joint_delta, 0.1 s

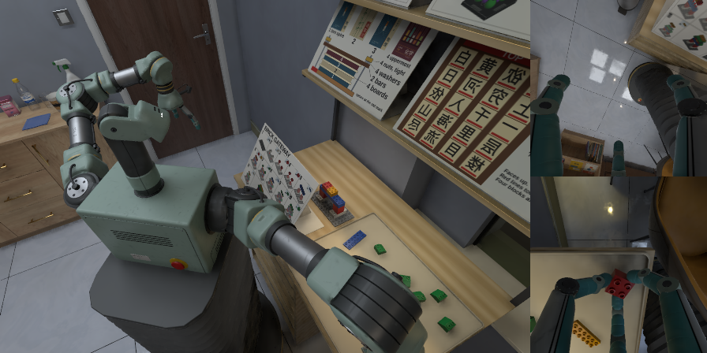R joints 57 139 -137 110 -79 21 26, -154 -571 39, 0 -1 -100, -11 99 0, 27, tips 0 -19 144, 21 10 146, -20 10 146. L joints 112 37 -93 98 -112 120 -69, 483 180 336, 0 0 -100, 0 -100 0, 142, tips 0 82 147, 71 -41 147, -71 -41 147. Torso joints 368. Base. Camera -359 -390 944, 69 20 -70, 20 -98 -8

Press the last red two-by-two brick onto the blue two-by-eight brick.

R410488568564491477600485t500518490i472486482m529486482 L500499500498500500499500 B500500500
